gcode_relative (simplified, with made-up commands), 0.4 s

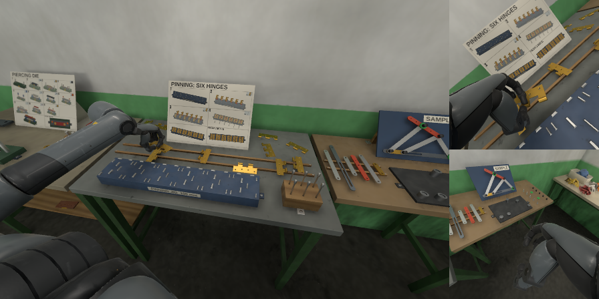R 519 -373 242, 0 43 -90, 77 -58 -28, 24, tips 17 19 107, 26 74 109, 6 44 75, -13 41 67. L 433 569 101, 4 -7 -100, -98 -20 -2, 0, tips 17 -37 108, 25 -54 110, 6 -45 63, -13 -42 57. Base. Head 33 39. Camera 122 46 525, 66 42 -62, 54 -84 0

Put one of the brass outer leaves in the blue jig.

T1 G91 G1 X0.0 Y0.0 Z0.0 A0.0 B0.0 C0.0 S23.5
T2 G91 G1 X-19.8 Y13.9 Z0.8 A0.1 B-0.5 C16.7 S0.0
